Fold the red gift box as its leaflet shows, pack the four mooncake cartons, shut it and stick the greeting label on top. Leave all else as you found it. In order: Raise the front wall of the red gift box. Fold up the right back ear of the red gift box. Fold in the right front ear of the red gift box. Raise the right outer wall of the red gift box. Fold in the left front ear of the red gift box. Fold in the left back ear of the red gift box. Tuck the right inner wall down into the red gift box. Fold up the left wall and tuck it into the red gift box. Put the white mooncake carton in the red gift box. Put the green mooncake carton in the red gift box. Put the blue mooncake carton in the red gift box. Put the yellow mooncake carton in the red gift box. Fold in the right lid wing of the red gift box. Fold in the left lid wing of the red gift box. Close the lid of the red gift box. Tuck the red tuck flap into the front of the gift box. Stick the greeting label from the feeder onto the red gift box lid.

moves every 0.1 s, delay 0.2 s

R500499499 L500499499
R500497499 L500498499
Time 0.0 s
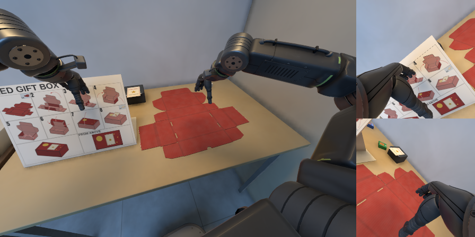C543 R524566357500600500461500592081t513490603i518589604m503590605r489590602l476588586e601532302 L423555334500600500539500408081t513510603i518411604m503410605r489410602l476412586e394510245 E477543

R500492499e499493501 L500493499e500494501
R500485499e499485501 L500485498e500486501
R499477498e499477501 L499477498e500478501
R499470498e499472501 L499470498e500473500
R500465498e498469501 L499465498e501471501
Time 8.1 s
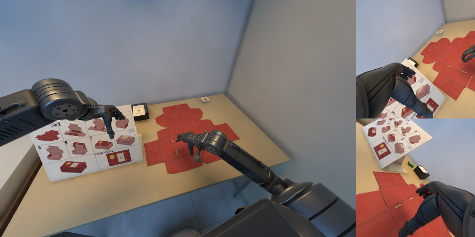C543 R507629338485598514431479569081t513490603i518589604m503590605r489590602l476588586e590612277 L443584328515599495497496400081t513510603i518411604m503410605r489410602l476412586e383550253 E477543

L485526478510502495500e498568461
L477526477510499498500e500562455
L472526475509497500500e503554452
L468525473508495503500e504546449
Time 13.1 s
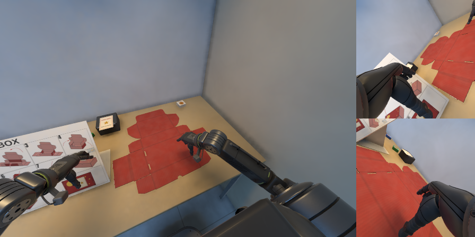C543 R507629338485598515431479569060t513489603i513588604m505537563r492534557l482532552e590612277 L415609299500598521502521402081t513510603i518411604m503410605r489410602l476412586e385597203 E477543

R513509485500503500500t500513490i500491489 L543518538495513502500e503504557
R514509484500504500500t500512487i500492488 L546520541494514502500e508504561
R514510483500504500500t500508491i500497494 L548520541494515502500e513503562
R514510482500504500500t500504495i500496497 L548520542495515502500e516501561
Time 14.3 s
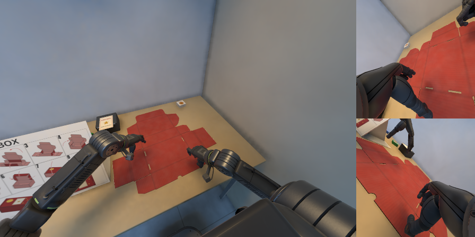C543 R518637324487598516439479576028t513511591i513567591m505537562r492534556l482533550e598610256 L453627334500600503461502408081t513510603i518411604m503410605r489410602l476412586e401601252 E477543

R513510483500504499500 L538530532496512501500
R511509484 L528536523498508501500
R507506489500502500500 L516538512
L506537504501502500500
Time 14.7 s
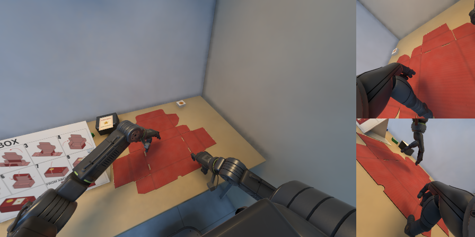C543 R522641319487598517442479578029t513511591i513567591m505537563r492534556l482533550e600607247 L467635347497600496447495415081t513510603i518411604m503410605r489410602l476412586e416598267 E477543

R501500497 L501531499
L498523497
L499513497
hold
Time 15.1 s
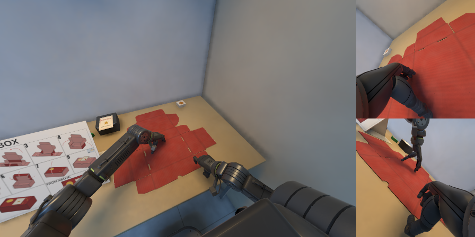C543 R524642317488598517443479579029t513511591i513567591m505537563r492534556l482533550e601606243 L471647350497600495444494418081t513510603i518411604m503410605r489410602l476412586e423601269 E477543

L499508498
hold
Lm501501502
hold
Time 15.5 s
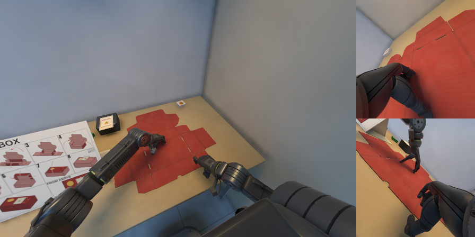C543 R524642317488598517443479579029t513511591i513567591m505537563r492534556l482533550e601606244 L471648351498600498444497418081t513510603i518411604m503410604r489410602l476412586e423602268 E477543

hold
hold
R499500501 Lm501501503
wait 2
R500501501
hold
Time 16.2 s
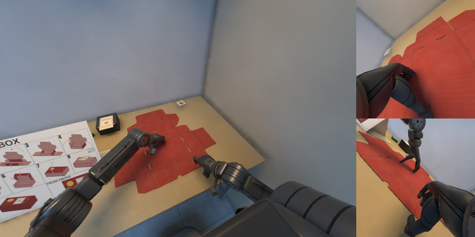C543 R524642317488598517443479579029t513511591i513567591m505537563r492534556l482533550e601607244 L471648351498600499444498417081t513510603i518411604m503410605r489410602l476412586e423602268 E477543

hold
L500512498
L502515497
L508516495
R500500501 L515516493m501500501
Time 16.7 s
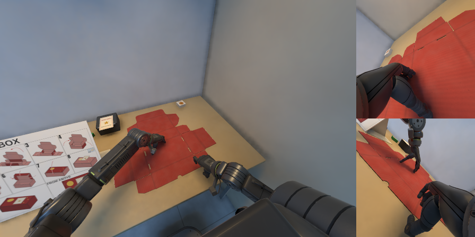C543 R524642317488598517443479579029t513511591i513567591m505537563r492534556l482533550e601607244 L471648351498600499444499417081t513510603i518411604m503411606r489410602l476412586e423602268 E477543

L521515491
L525514490m504499502
L525513489
L523513489m505506504
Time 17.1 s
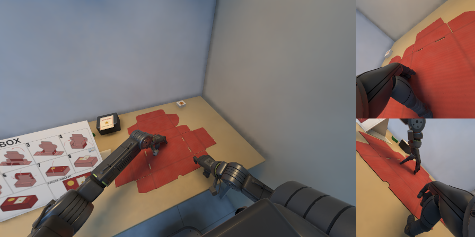C543 R524642318488598517443479579029t513511591i513567591m505537563r492534556l482533550e601607245 L475649350499600501444500417081t513510603i518411604m499409604r489410602l476412586e424604268 E477543

L517512491m507508504
L511512494m508511504
Lm509514504
Lm509515504
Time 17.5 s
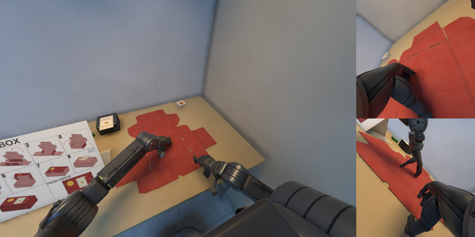C543 R524642317488598517443479579029t513511591i513567591m505537563r492534556l482533550e601607244 L481649348499600501445500417081t512511603i517410604m498402603r489410602l476412586e427605267 E477543

L503512496t502498500m510517504
Lt502498501m510518505
R492501504 L501505496i501500500m510520505
R477501510 L499491497m510521504
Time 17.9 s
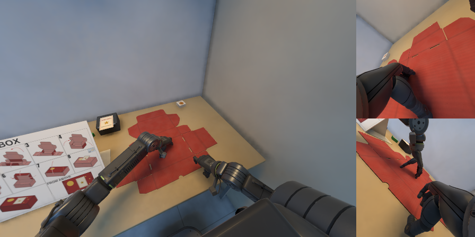C543 R524642317488598517443479579029t513511591i513567591m505537563r492534556l482533550e601606244 L483649348499600501445500417081t512512603i517411604m498403603r489410602l476412586e427605267 E477543

R469507513 L491477501t501498501m510522504e492484511
R471515511 L476464509t499500500m505520502
R480518505 L470470512i499500500m499500500
R489513501 L474496509m496491499
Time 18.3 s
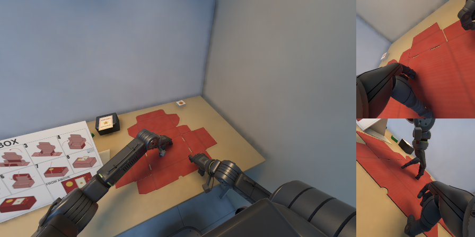C543 R517644320488598516443480580029t513511591i513567591m505537563r492534556l482533550e596611247 L481645347497600498444497417081t514510604i519411604m509422607r489410602l476412586e426604267 E477543

L484519505m495489499
L492528501m497490498
L496526499
L497523497m499497499
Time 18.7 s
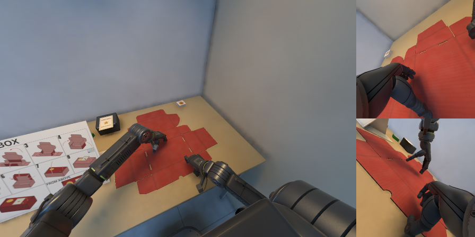C543 R514648321488598517443479579029t513511591i513567591m505537563r492534556l482533550e591616248 L474644350497600496444495418081t512510603i518411604m505415607r489410602l476412586e423600269 E477543

L498517497m499499500
L497516497
L498515498
hold
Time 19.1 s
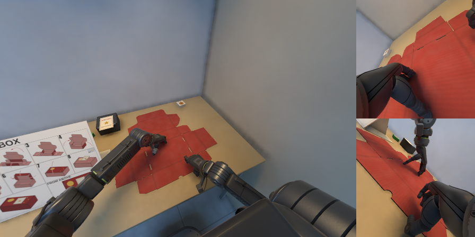C543 R514648321488598517443479579029t513511591i513567591m505537563r492534556l482533550e591616249 L473649351498600499443498418081t512510603i518411604m504410603r489410602l476412586e424602269 E477543

Lm499501503
hold
Lm499501504
hold
R500501502 Lm498501504
